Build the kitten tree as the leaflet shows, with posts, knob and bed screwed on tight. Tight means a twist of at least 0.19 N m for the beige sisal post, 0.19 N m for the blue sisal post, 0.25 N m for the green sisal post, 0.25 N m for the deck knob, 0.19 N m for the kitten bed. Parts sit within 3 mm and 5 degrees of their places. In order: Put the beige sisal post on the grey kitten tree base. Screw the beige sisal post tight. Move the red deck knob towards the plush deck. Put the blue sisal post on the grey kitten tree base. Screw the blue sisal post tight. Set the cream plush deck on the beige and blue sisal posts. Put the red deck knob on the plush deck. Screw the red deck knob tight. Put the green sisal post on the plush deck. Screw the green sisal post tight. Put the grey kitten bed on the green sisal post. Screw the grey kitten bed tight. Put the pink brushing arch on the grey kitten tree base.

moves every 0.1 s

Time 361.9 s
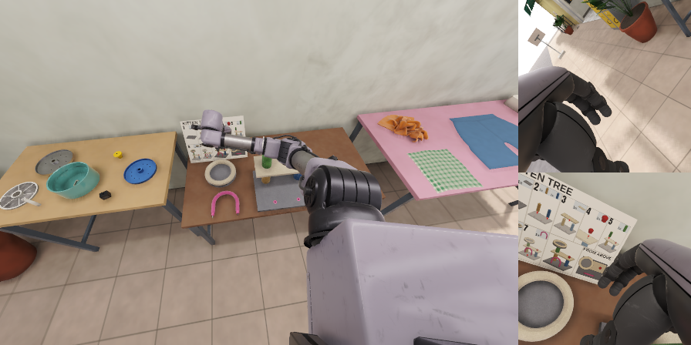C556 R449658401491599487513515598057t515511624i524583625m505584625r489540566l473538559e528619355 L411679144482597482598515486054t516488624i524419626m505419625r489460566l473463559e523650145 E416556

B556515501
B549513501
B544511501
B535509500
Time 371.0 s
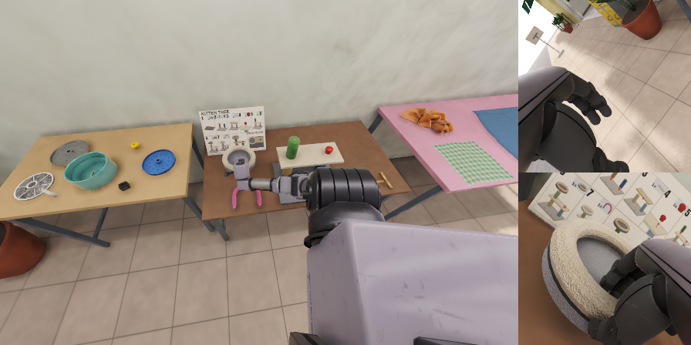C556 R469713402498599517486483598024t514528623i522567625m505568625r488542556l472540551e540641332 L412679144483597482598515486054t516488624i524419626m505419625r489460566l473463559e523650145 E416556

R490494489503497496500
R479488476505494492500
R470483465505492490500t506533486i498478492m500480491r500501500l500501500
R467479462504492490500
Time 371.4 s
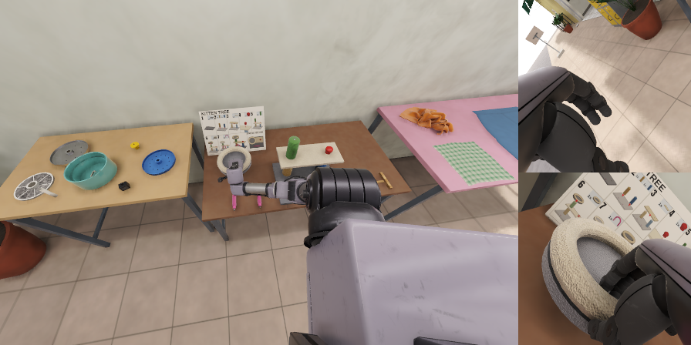C556 R462709393506598521477481595024t515528623i522567625m505567625r488542556l472540551e537644326 L412679144483597482598515486054t516488624i524419626m505419625r489460566l473463559e523650145 E416556

R467476462503493492500
R467473461503493494500
R467471461502494497500
R469471463501495499500
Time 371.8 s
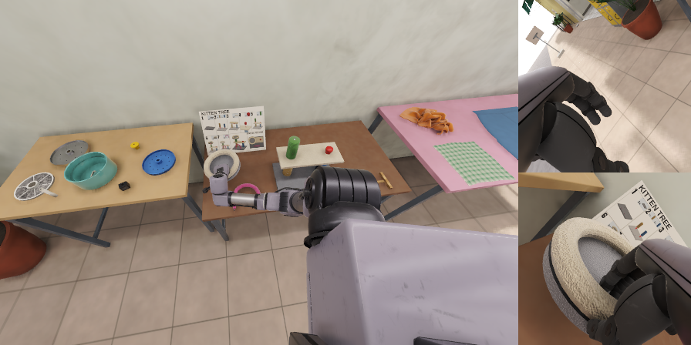C556 R448698376513596525465481592024t516528623i522567625m505567625r488543556l472540551e528649316 L412679144483597482598515486054t516488624i524419626m505419625r489460566l473463559e523650145 E416556

R469469463500496501500
R469469464499497503500
R470468466498497505500
R471467467498497507500
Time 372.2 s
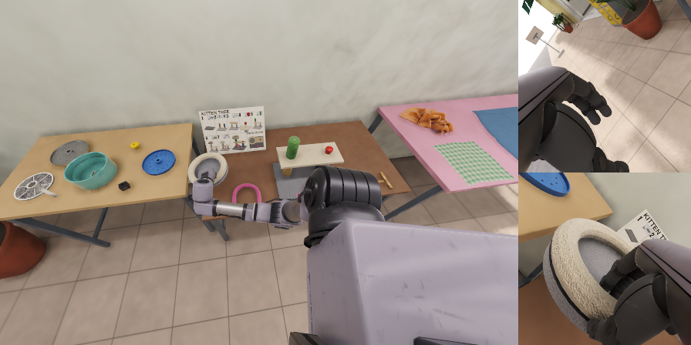C556 R435685360508597523461482590024t516528623i522567625m505567625r488543556l472540551e519651306 L412679144483597482598515486054t516488624i524419626m505419625r489460566l473463559e523650145 E416556

R474470471498497508500
R477473475497498508500
R482478480498498507500
R486483485498499506500
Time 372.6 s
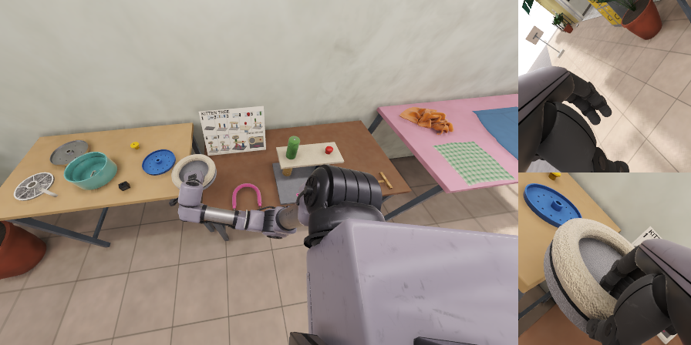C556 R425674349497598518460482590024t516528623i522567625m505567625r488543556l472540551e513651298 L412679144483597482598515486054t516488624i524419626m505419625r489460566l473463559e523650145 E416556

R492490492499499504500
R497496498
hold
Rt503533487
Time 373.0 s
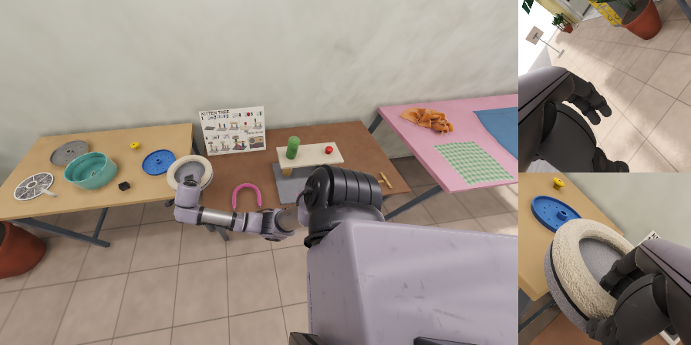C556 R422671347494598517460482590024t516528623i522567625m505567625r488543556l472540551e511651297 L412679144483597482598515486054t516488624i524419626m505419625r489460566l473463559e523650145 E416556

R500498500
R500495501502500501500e500497499 L499496500e500497500
R500488501e500490499 L500490500e500490500
R500481500e500483499 L500482500e500483500
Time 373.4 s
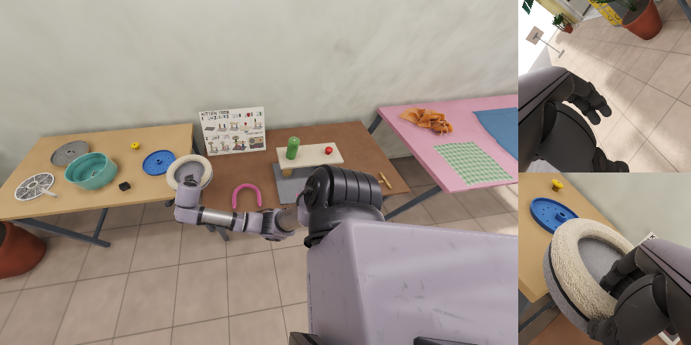C556 R422671347493598517460482590024t515528624i522567625m505567625r488543556l472540551e512651297 L412679144483597482598515486054t516488624i524419626m505419625r489460566l473463559e523649145 E416556

R500475500e499479500 L500477500e500479499
R500472500e498478500 L499473500e499478498
R499475501e498479500 L499476500e499479499
R499478501e499479500 L499479501e500480500
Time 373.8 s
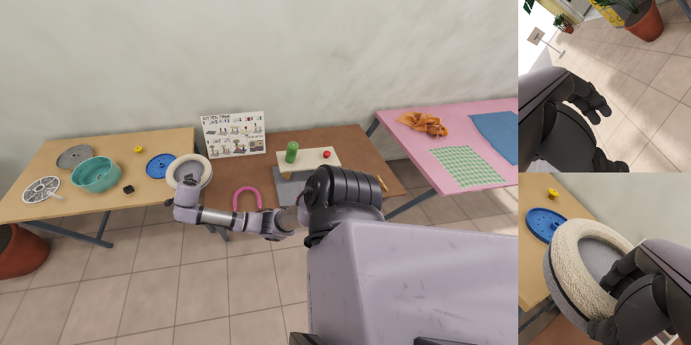C556 R422669347493598517460482590024t515528624i522567625m505567625r488543556l472540551e511651297 L412677144483597482598515486054t516488624i524419626m505419625r489460566l473463559e523649144 E416556

R500480500e500479500 L500481501e500480501
R500478500e500479499 L500480500e500479500
R500477500e500478500 L500478500e500478500
R500477500e499478500 L500478500e500478500
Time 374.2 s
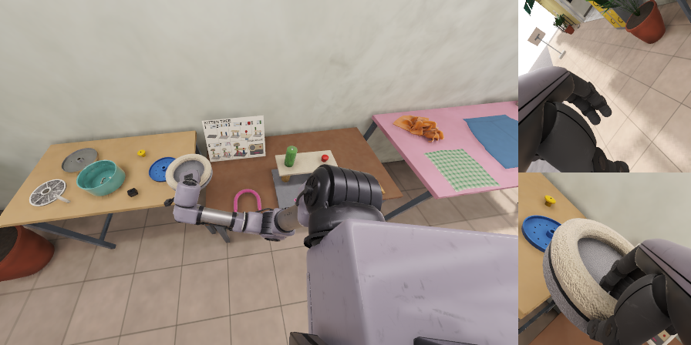C556 R422670347493598517460482590024t515528624i522567625m505567625r488543556l472540551e511651297 L412678144483597482598515486054t516488624i524419626m505419625r489460566l473463559e523649144 E416556

R500478500e500479500 L500479501e500479500
R500480500e500480500 L500482500e500480501
R500485500e501480499 L499487500e501481502
R500492500e501488499 L500493500e501488502
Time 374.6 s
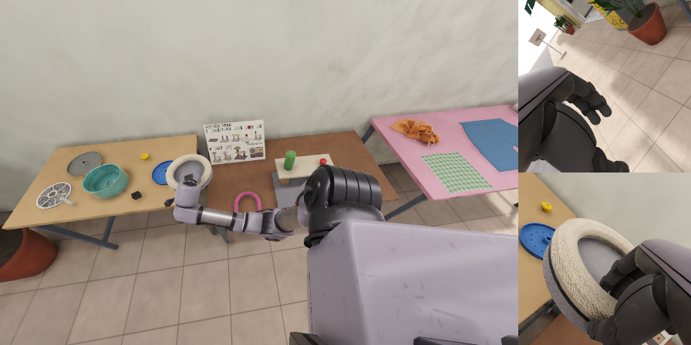C556 R422671347493598517460482590024t515528624i522567625m505567625r488543556l472540551e512651297 L412679144483597482598515486054t516488624i524419626m505419625r489460566l473463559e523649144 E416556

hold
hold
hold
hold
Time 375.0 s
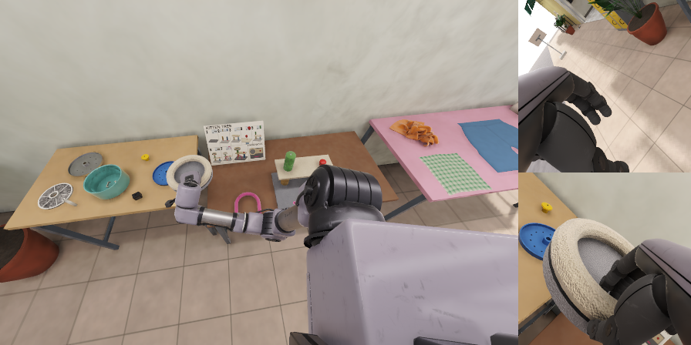C556 R422671347493598517460482590024t515528624i522567625m505567625r488543556l472540551e512651297 L412679144483597482598515486054t516488624i524419626m505419625r489460566l473463559e523649145 E416556

hold
B494498497
B481495492
Rt505533487i498478492m500480490 B467492485
